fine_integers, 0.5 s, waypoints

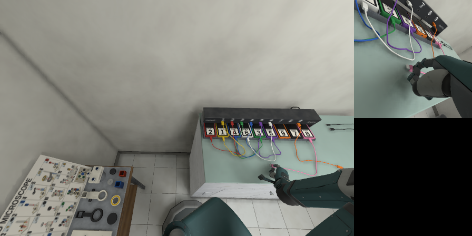R 498 110 8, 9 2 -100, 97 21 10, 0, tips 33 78 94, 29 114 120, 5 40 64. Base. Head 60 55. Camera -24 236 784, 29 50 -82, 87 -50 0
49811,10985,844,19326,23954,1142,0,3308,7818,9416,2916,11433,11956,518,4037,6381,0,0,0,10458,9593

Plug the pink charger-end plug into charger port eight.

46583,8896,2176,19401,24013,1079,0,3298,7813,9413,2851,10799,12191,512,3962,6373,7,0,9,10453,9593
